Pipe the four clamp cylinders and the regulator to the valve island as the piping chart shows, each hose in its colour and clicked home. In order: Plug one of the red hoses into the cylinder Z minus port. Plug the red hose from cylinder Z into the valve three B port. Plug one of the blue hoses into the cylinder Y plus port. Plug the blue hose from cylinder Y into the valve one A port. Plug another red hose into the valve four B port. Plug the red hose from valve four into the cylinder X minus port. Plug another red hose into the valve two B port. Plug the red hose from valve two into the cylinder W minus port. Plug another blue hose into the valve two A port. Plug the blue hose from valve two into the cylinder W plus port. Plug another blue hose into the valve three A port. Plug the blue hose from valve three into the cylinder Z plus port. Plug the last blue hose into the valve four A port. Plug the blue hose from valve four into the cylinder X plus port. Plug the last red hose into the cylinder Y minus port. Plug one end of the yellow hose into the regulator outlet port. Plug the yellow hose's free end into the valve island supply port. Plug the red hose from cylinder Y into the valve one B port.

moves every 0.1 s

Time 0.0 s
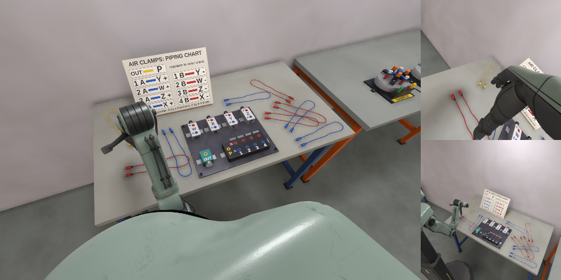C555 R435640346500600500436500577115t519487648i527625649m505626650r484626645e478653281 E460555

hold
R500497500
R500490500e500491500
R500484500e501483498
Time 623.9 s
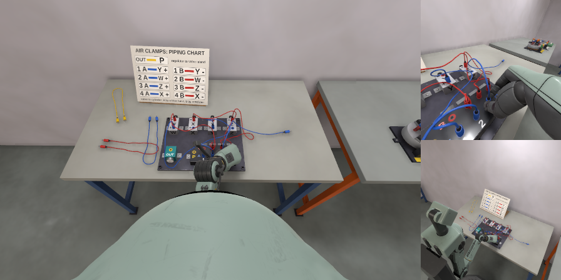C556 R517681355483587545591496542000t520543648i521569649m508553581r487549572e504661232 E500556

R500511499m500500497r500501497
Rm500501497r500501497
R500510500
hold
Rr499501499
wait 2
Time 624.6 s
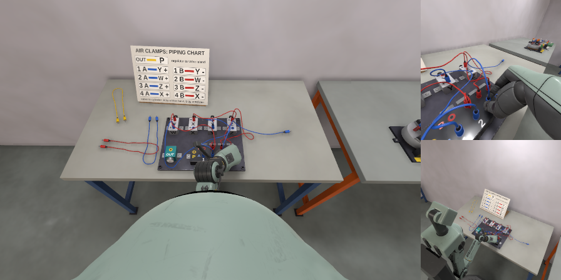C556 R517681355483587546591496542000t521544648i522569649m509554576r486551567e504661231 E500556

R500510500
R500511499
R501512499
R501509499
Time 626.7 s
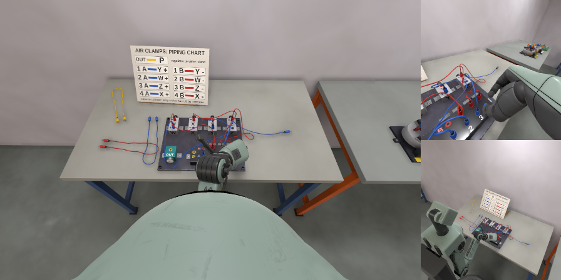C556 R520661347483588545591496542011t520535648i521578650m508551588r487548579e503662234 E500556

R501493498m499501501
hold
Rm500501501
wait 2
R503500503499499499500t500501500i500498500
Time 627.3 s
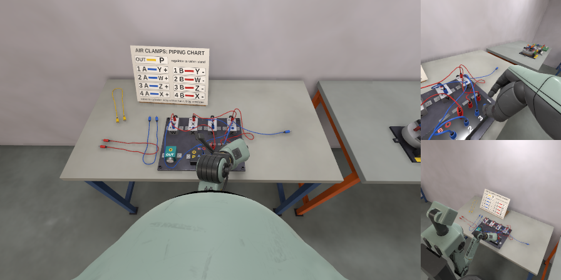C556 R520660347483588544591496542011t520535648i521578650m508553589r487548580e503662235 E500556

R508501506498496499500t500508498i501492498m500500498r500500498
R514501509496492498500t500501500i500498500m499500500r499500500
R520501513494489497500t500508498i501492498m500500498r500501498
R526501517492486495500t499496501i499504501m500500501r500500501
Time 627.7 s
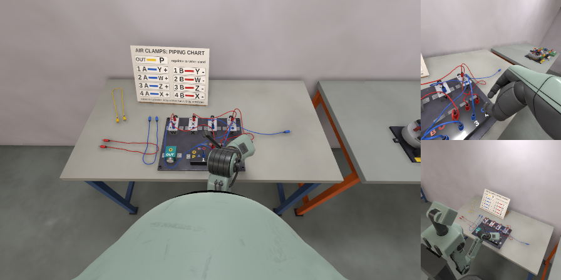C556 R525660350481590539586496550005t520539648i521574649m508553589r486548579e503662242 E500556

R531501521492483493500m500500501
R534501523492481492500
R536499524492481492500t500498501
R539497525492482491500
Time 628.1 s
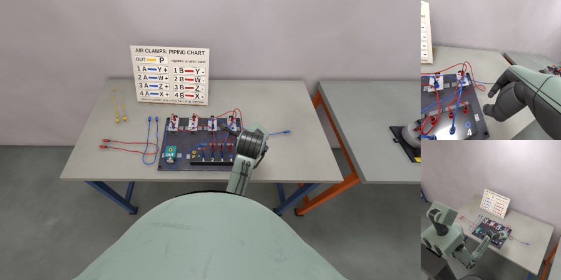C556 R541661360483597519566496575010t519536648i521576650m508553590r487548580e510661260 E500556

R541495526493483491500
R542494527495483491500
R543493528496484491500
R545494529496484490500
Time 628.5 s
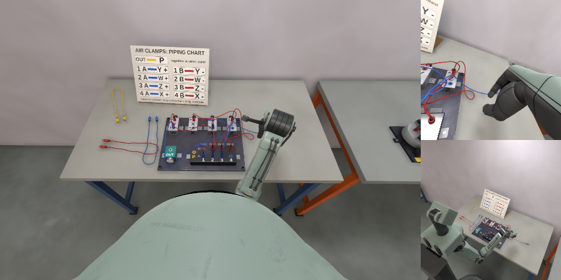C556 R561659372493600507543497590010t519536649i521576650m508553590r487548580e522654278 E500556

R546496529497483489500
R546499529498483489500
R546501529498482489500
R543504527499482488500
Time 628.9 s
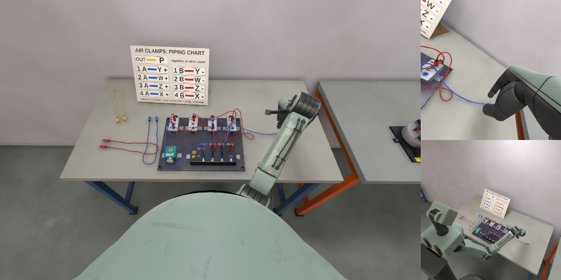C556 R582658384508600501516498599010t519536649i521576650m508553590r487548580e536644292 E500556

R539507525500484489500
R533511521501486490500
R528514517502488491500
R521519513502491493500
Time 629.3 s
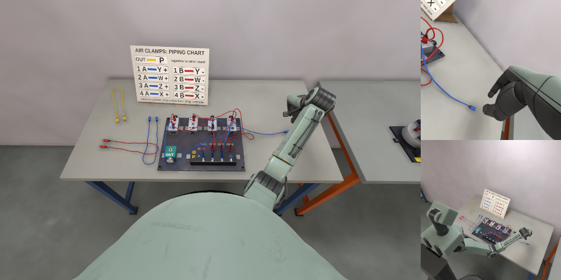C556 R598662394522598504493498600010t519536649i521576650m508553590r487548580e544637298 E500556

R516521510501493495500
R512522508501494496500
R509522507502495496500
R507520505501496497500
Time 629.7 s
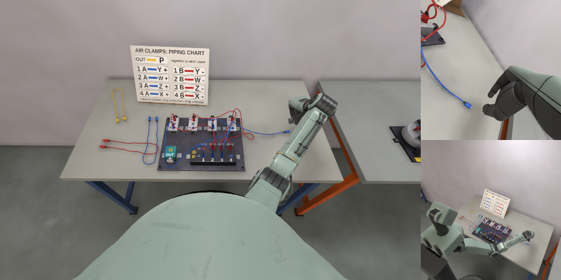C556 R605671398527596507483497599010t519536649i521576650m508553590r487548580e547634299 E500556

R505516503501497498500
R503510502
R502507501500499499500
R501503501
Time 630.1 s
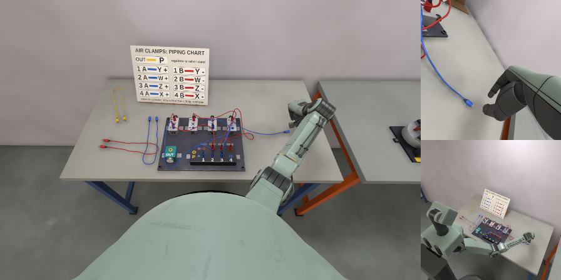C556 R607676399529595509480497598010t519536649i521576650m508553590r487548580e548633300 E500556

hold
hold
hold
hold
R499503500501500497500
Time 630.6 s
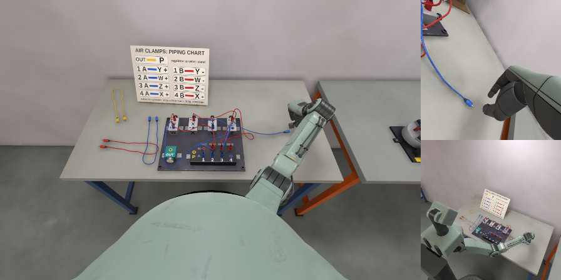C556 R607677399529595509480497598010t519536649i521576650m508553590r487548580e548633300 E500556

R497506500502501493500
R494510499503501488500
R492514498503501483500
R491518498504502479500
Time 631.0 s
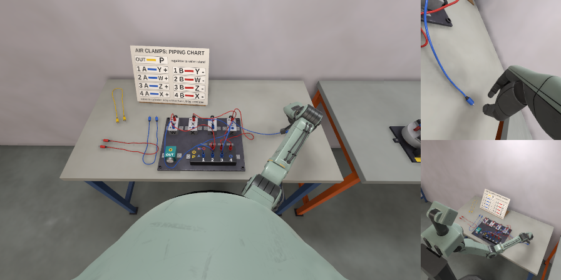C556 R606680399542590511480497598010t519536649i521576650m508553590r487548580e540641295 E500556

R490521498505502476500
R490522497504502476500
R491522498504501477500
R493520499504501480500
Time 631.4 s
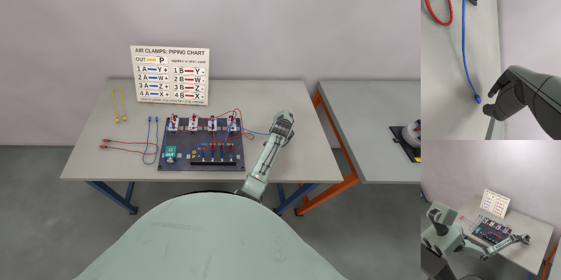C556 R604688398570570515482497598010t519536649i521576650m508553590r487548580e527650286 E500556

R495520499503501484500
R497517500502500489500
R498513500501500493500
R498509500501500496500
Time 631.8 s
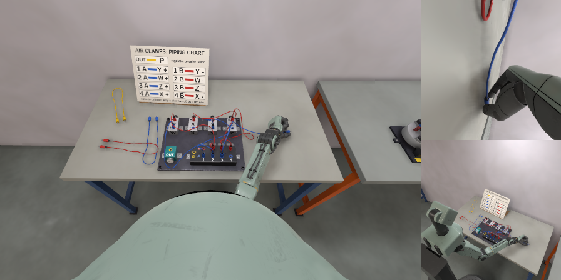C556 R603695398583553516483497598010t519536649i521576650m508553590r487548580e523652283 E500556

R498506500500499497500
R499504499
R500503499500500500500
Rt502500500
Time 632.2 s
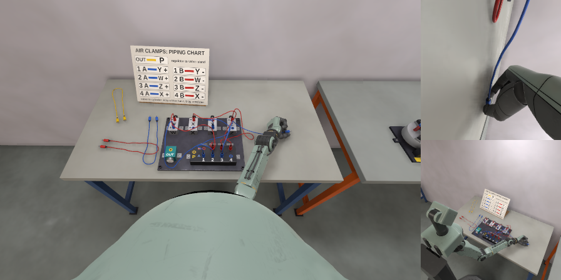C556 R602696399585549517482497598010t518536649i521576650m508553590r487548580e523652283 E500556

hold
Rt502503500i500499500
Rt501506500i500496500
R500503500
Rt501506500i501495500
Rt501505500i501494500
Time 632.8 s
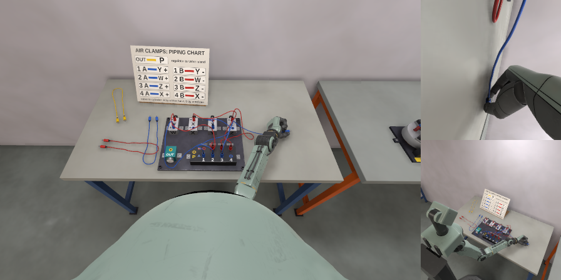C556 R602696399585549518482496598004t519541649i521575651m508553589r487548580e523652283 E500556

Rt501505500i501494500
Rt501505500i501492500
Rt501504499i501493498
Rt502512496i503486495m500500497r500501497
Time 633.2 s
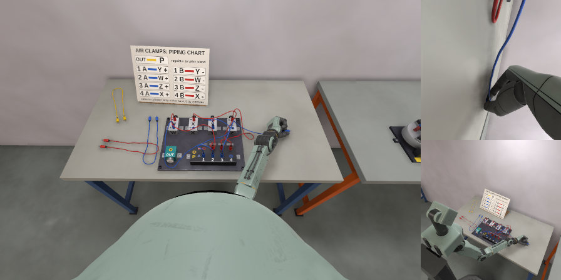C556 R602696399585549518482496598000t519543650i521572652m508553589r487548580e523652283 E500556

Rt503519492i504479491m500500496r500500496
Rt503521492i504478491
Ri504477491m500500496r500500497
R500503498t502520493m500500496r500500497
